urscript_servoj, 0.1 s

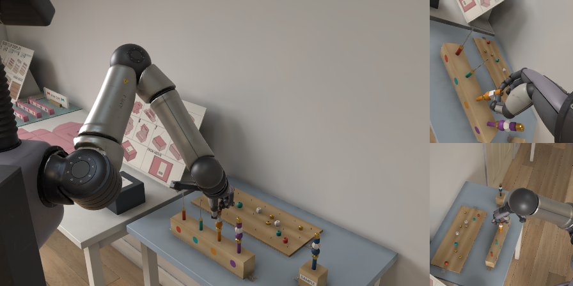R joints 130 -1 -57 139 -59 62 45, 317 -371 127, 1 0 -100, 98 -22 1, 5, tips 14 25 91, 15 49 92, 6 37 59, -8 35 53. Torso joints 786. Base. Camera -625 -527 764, 90 16 -41, 17 -99 -1
servoj([2.2740, -0.0219, -0.9962, 2.4294, -1.0296, 1.0818, 0.7867])
rq_move(240)
set_thumb([0.014, 0.025, 0.091])
set_index([0.015, 0.049, 0.092])
set_middle([0.006, 0.037, 0.059])
set_ring([-0.008, 0.035, 0.053])
set_torso([0.786])
set_base([0.000, 0.000, 0.0000])

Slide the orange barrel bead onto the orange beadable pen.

servoj([2.2673, -0.0159, -0.9905, 2.4267, -1.0200, 1.0831, 0.7793])
rq_move(247)
set_thumb([0.014, 0.027, 0.090])
set_index([0.015, 0.047, 0.092])
set_middle([0.005, 0.037, 0.060])
set_base([0.000, 0.000, -0.0001])
